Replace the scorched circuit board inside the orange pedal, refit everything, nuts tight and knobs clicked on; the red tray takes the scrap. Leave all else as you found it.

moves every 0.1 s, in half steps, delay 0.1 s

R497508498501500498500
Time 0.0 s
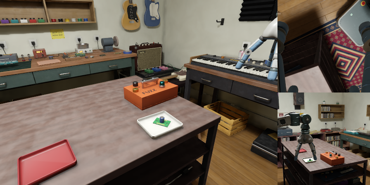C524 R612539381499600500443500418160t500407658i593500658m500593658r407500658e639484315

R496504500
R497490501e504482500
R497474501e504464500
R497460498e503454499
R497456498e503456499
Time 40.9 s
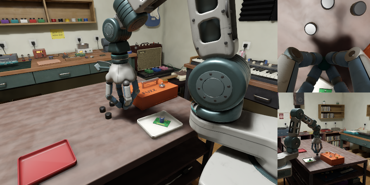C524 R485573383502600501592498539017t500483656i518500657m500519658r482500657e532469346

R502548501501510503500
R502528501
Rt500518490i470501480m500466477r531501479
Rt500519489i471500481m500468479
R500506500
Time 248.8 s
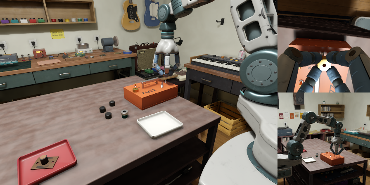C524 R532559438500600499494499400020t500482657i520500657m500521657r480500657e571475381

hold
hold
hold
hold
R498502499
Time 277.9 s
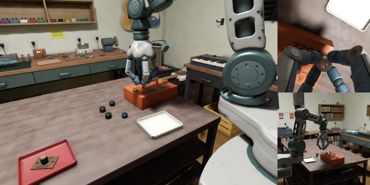C524 R505555403501600501405501469023t500480657i522500657m500522657r479500657e560469363

R562502560505396503500
R565502559506396501500
R562504560509396501500
R560510556509404501500
R542526539507432500500
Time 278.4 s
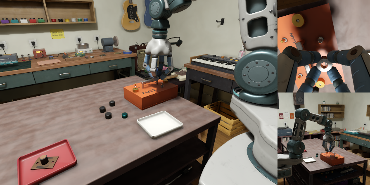C524 R522555419496600505468504405023t500480657i522500657m500522657r479500657e571469367

R521540519504464498500
R506530506503486499500
hold
R501502498
hold
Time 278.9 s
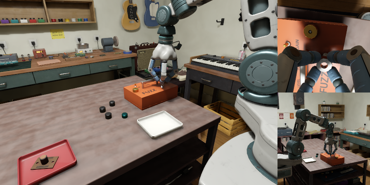C524 R526561423495600507492506401023t500480657i522500657m500522657r479500657e574470369

R497502501
R500502500
R500504500
R499508502
R499510502
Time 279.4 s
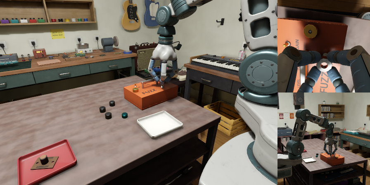C524 R526561423495600507492507401023t500480657i522500657m500522657r479500657e574470369

R500512500
R501512498
R501512498
R500512500
R500512500
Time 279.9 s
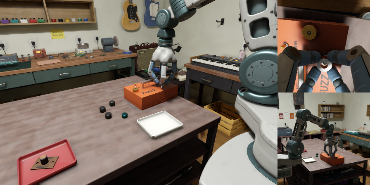C524 R526564423495600507492507401023t500480657i522500657m500522657r479500657e573470370

R500512500
R500512500
R500514500
R500502500
hold
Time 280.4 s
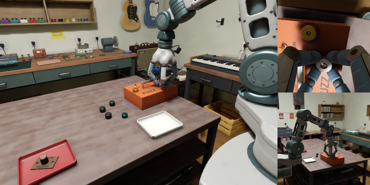C524 R526565423495600507492507401023t500480657i521500656m500522656r479500657e573470370

R500502500
hold
hold
hold
R500504500
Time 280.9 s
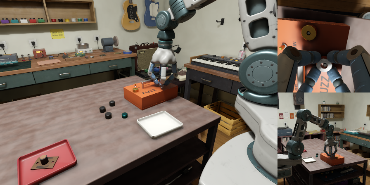C524 R526565423495600507492507401023t500480657i522500656m500522656r479500657e573470370

hold
R498506499
hold
R501504498
hold
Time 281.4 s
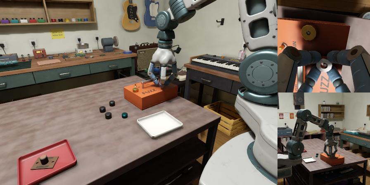C524 R526565423495600507492507401023t500480657i522500656m500522656r479500657e573470370

R503506499
R503506502
hold
R498502503
hold
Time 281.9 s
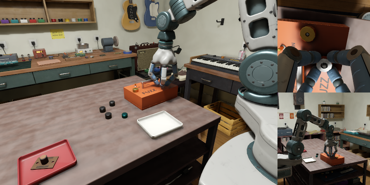C524 R526566423495600507492506401023t500480657i522500656m500522656r479500657e573470370

R496502500500500500500
hold
R498502499
Ri493501497r507501497
Ri493501497r507501497
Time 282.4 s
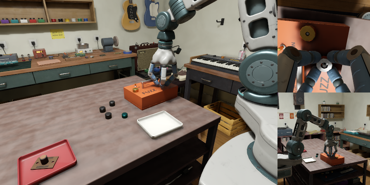C524 R526566423495600507492506401023t500480657i522500657m500522656r479500657e572470371

Rt500503499i494501498m500494498r505501498
Ri494501498r505501498
Ri495501498m500495498r504501498
Rt500503499i495501498r504501499
R499504502i495501498r504501499
R499506502i495501498r504501498
R500510500i495501498r505501498
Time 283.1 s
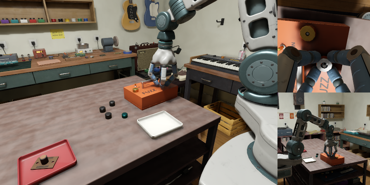C524 R526566423495600507492506401024t500479657i522500657m500522657r479500657e572470371

Ri494501498m500494498r505501498
Rt500504498i493501497r506501497
Rt500505498i493501497m500493497r507501497
Ri493501497r507501497
Ri493501497r506501497
Ri493501497r506501497
Ri493501497r506501497
Ri493501497m500493498r506501498
R497502501t500503499i496501499m500496499r504501499
Rt500501500i499500500m500499500r501500500
Rt500498500i502500500m500502500r498500500
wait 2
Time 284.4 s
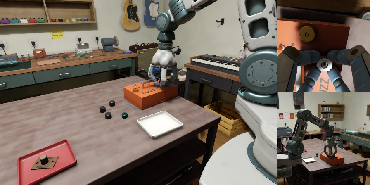C524 R526566423496600507492506401025t500478658i523500657m500523657r478500657e572470371

R500502500
Rm500501500
hold
R500492500m500499500
R500474500m500498500
R500466500
R500478500t500498500i499500500m500499500r499500500
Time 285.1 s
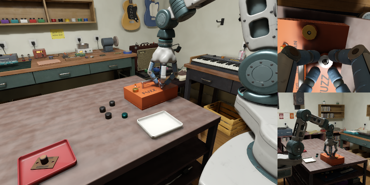C524 R526563423495600507492506401027t500477657i525500657m500523657r477500657e573470370

R500494500m500501500
Rr499500500
Ri501500500r499500500
Rt500503500i497500500m500498500r503500500
R500502500498494499500t500504500m500497500
R500502500499488497500t500503499i496500499m500496499r505500499
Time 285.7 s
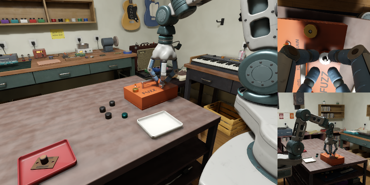C524 R526561423495600507492506401028t500476657i524500657m500524657r477500657e574470369

R500502500499480497500t500505500i496500500m500496500r505500500
R500504500498472496500i496500501m500497501
R503502499498472496500t500504501i497500501m500497501r504500501
R502502501498474496500t500504500i496500500m500496500r504500500
R501502498498478496500t500501499i498500499m500499499r501500499
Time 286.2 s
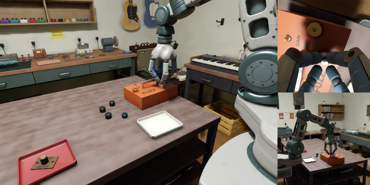C524 R526561423497600505509505400017t500482657i518500657m500519657r482500657e573470370

R500504500498484499500t500503498i494500498m500495498r505500498
R500502500500492500500t500501500i499500500m500499500r501500500
Rt500503500i497500499m500496499r504500499
Ri498500499m500498499
Rt500502499m500498499r503500499
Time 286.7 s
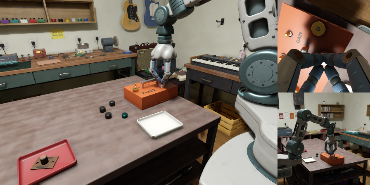C524 R526561423498600503523504403009t500486657i514500657m500515656r487500656e572470371

Rt500499500i501500501m500501501r498500501
R500506500t500498501m500501502
R498512499
R500518500
R500522500
R500520500500518500500
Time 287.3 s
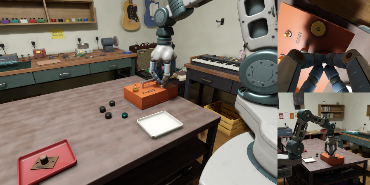C524 R526563423498600503523504403010t500486658i514500657m500514658r486500657e572471371

R499518502499564502500
R499518502496604502500
R499518502496622502500
R499518502498626503500i500500501
R500518500498626503500
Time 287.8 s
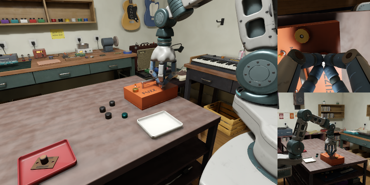C524 R526563423498600503462502408008t500486657i514500657m500513657r486500657e570470371

R500518500498626503500i501500501m500502501
R500518500496624502500
R500518500496624502500i501500501m500502501
R500518500495626504500i501500502
R500518500497626505500
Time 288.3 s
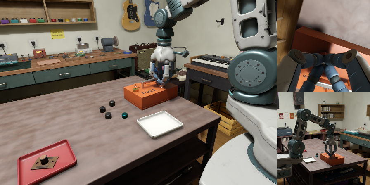C524 R526563423498600503400499494009t500486657i514500657m500514657r486500657e568469370

R498518499498626503500t500500501e492500498
R498518499498626503500i502500502m500500501
R500518500498624503500m500499500
R497518501498624503500
R497518501498626503500
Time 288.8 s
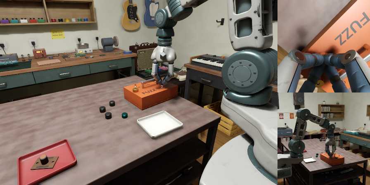C524 R526563423498600503452496587009t500487657i513500658m500515658r486500657e566469368

R497518501498626503500t500498501i503500501
R497518501498624503500
R497518501498624503500m500499499
R497516501500626504500i504500502
R497516501500626504500r499500501
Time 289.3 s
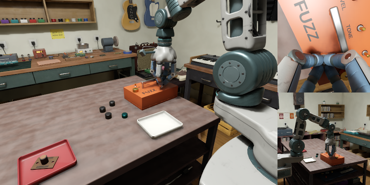C524 R526563423498600503557499582009t500487657i513500657m500515658r486500657e561468366

R499516502498626503500t500497502e487500495
R499516502497624505500
R499516502497624505500r499500502
R497516501498626503500i504500501m500498499
R497516501498626503500t500497501
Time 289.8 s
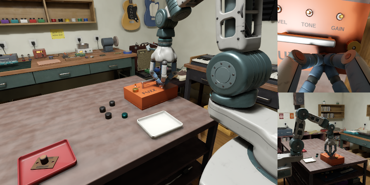C524 R526563423497600503599504484009t500487658i513500658m500515658r487500657e558468363

R499516502498608503500t500497501r498500502
R499516502499562502500i504500502
Rt500500499r497500502
Rt500502499
Rm500497499r496500502
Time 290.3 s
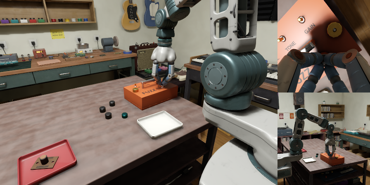C524 R526563423497600504563505423012t500484658i514500657m500515658r488500657e554468361

R501516503500498500500
R501510503500478500500r495500502
R499502502501452498500m500497498
R499500502502418497500
R499500502503392495500r495500502
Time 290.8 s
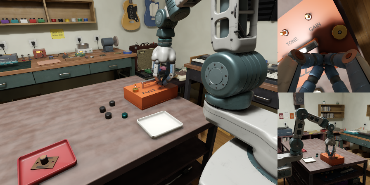C524 R526563423497600504580504440010t500486658i516500658m500515658r485500658e555468361

R501502503505380496500i499500500r500500499e523498512
R500502500503376495500i497500499m500499500r502500499
R503502499503376495500m500501501r503500499
R500502500502376497500i498500499
R500504500502376497500
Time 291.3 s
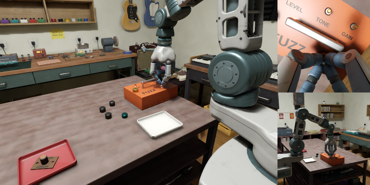C524 R526563423498600504590500543008t500486658i515500658m500513657r485500658e560468363

R502502501503376495500
R500502500503378495500
R500502500503378495500
R500504500502376497500
R500502500502376497500
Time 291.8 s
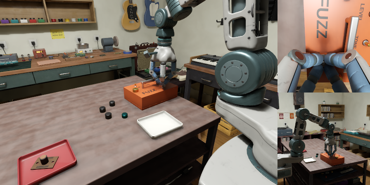C524 R526563423498600504512496599009t500486658i514500658m500514657r486500658e564468366

R500502500503376495500
R500502500503376495500
R500504500503376495500
R500504500503376495500
R500502500503378495500
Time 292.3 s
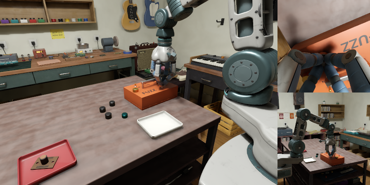C524 R526563423498600504410496544008t500486658i514500658m500514657r486500658e567469368

R500502500503378495500
R500502500502376497500
R500502500502376497500
R500502500505376496500
R500502500505376496500
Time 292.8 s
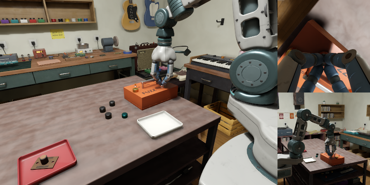C524 R526563423497600503415500448008t500486658i515500658m500514657r486500658e569469370

R500502500505376496500
R500504500503378495500
R500508500502398497500
R500514500502428497500
R502516501500498500500
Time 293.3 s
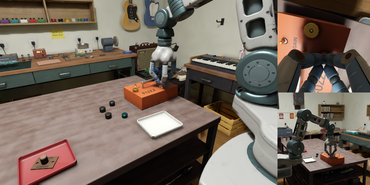C524 R526563423497600504510504401008t500486658i513500657m500513657r486500658e571470371

R501516503498570503500m500501501e501502503
R499514502497614505500e499502502
R499514502497626505500m500501501
R497514501497626505500i502500501
R497514501497626505500
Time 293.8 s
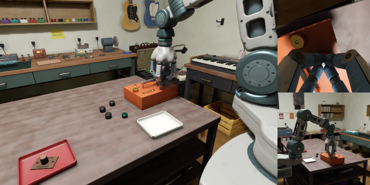C524 R526563423497600504443502418008t500486658i513500657m500513657r486500658e571470371

R497514501497626505500m500502502
R497514501497628505500i503500502
R497514501497628505500m500502501
R497514501497626505500
R497514501496626507500
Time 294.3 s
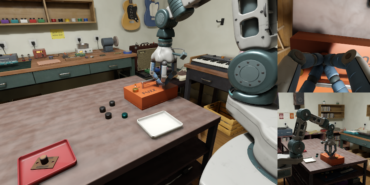C524 R526564423497600505401497516008t500486658i513500657m500513657r486500658e569469369

R499514502496626507500i504500502
R499514502497626505500m500502501
R497514501497626505500i504500503
R497514501497628505500i505500503
R497514501496628507500e489500498
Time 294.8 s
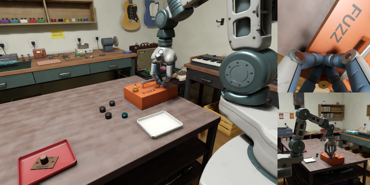C524 R526564423497600505471494596009t500486658i513500657m500514658r485500658e566468367

R499514502496626507500
R499512502496626507500i506500503r501500499
R497512501495626504500
R497514501494626506500
R498512499494626506500t500501499i501500500m500503501
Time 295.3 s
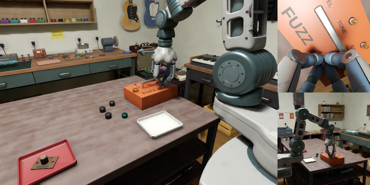C524 R526564423497600505566498575009t500485658i516500659m500513657r485500658e562468365

R498512499496628507500i498500499
R498514499496628507500r502500499
R497512498496626507500r503500499
R497512498494626506500i498500499m500504502
R497512498494622506500i499500499m500504503e486500496
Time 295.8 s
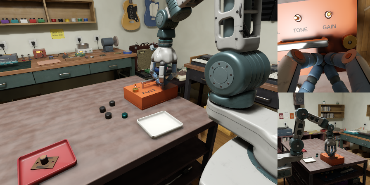C524 R527564423497600505593505463009t500486657i515500658m500514656r485500658e557468362

R497512498497586505500
R497514501499538502500r503500499
R497514501500510500500m500504503
Rr504500499
hold
